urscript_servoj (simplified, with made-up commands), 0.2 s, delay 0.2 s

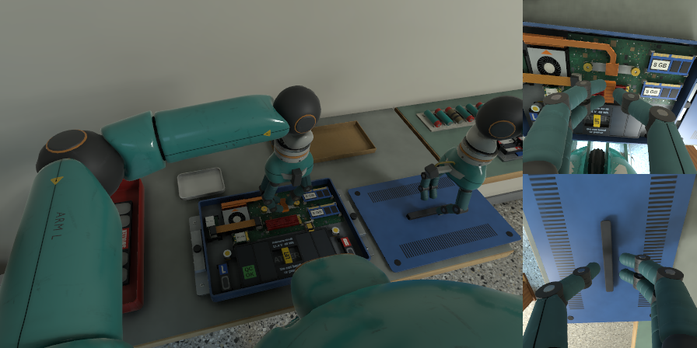R joints 82 95 -92 125 -90 65 -134, 337 -357 49, 0 1 -100, 100 1 0, 24, tips 0 -21 146, 12 20 147, -12 20 147. L joints 87 29 -71 98 -97 91 -1, 396 -19 78, 0 0 -100, 4 -100 0, 9, tips 0 12 146, 12 -13 147, -12 -14 146. Torso joints 485. Base. Camera 49 127 592, 63 -17 -76, -24 -97 2
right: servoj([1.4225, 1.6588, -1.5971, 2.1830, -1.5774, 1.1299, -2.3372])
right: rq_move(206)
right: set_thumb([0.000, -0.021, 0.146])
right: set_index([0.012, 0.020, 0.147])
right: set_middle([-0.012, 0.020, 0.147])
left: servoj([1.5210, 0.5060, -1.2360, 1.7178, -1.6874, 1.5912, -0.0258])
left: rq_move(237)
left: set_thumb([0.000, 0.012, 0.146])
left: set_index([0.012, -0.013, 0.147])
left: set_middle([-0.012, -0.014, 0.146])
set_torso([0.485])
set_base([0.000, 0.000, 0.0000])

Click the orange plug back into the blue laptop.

left: servoj([1.5332, 0.3800, -1.2614, 1.7274, -1.7113, 1.5827, 0.0941])
left: rq_move(255)
left: set_thumb([0.000, 0.004, 0.142])
left: set_index([0.012, -0.006, 0.144])
left: set_middle([-0.012, -0.008, 0.144])
